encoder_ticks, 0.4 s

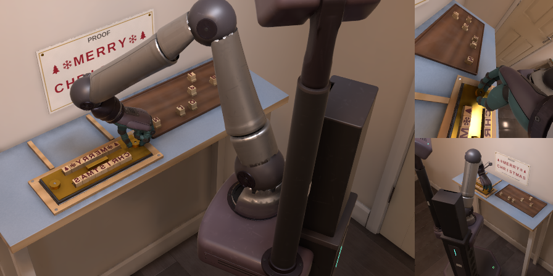R joints 13 25 27 105 -33 86 158, 416 -40 37, 3 -3 -100, -64 -77 0, 17, tips 13 26 125, 24 58 125, 7 58 125, -10 43 56, -22 42 51. Torso joints 566. Base. Camera -205 874 1013, 31 -68 -66, -90 -43 2
2195,2329,2351,3237,1671,3030,3842,17,13,26,125,24,58,125,7,58,125,-10,43,56,-22,42,51,566,0,0,2048

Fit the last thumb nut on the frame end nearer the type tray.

2192,2356,2329,3192,1727,3072,3906,2,19,45,120,22,49,121,6,48,121,-10,43,56,-21,41,51,566,0,0,2048
